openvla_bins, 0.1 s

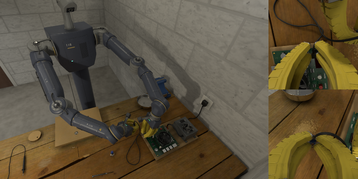R 3 239 974, 49 -1 87, 79 43 -44, 4. L 73 288 905, -31 83 46, -44 -55 71, 8. Camera 871, 4 -74 -67

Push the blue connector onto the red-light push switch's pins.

128 128 128 128 128 128 0 128 128 128 128 128 128 0
